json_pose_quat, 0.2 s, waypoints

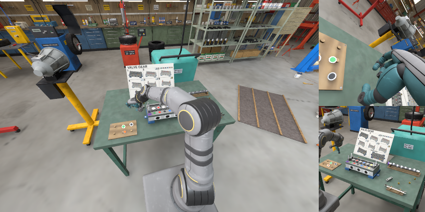R 529 184 152, 12 3 -99, 59 80 10, 22, tips 14 15 91, 14 63 91, 5 37 62. Base. Camera 19 139 652, 70 -18 -70, -24 -97 0
{"arm": {"position": [0.529, 0.184, 0.152], "rotation": [0.054, 0.315, 0.947, 0.032], "gripper": 0.022, "thumb": [0.014, 0.015, 0.091], "index": [0.014, 0.063, 0.091], "middle": [0.005, 0.037, 0.062]}, "base": [0.000, 0.000, 0.000]}

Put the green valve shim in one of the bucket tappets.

{"arm": {"position": [0.519, 0.235, 0.102], "rotation": [0.070, 0.167, 0.982, 0.048], "thumb": [0.014, 0.015, 0.090]}}
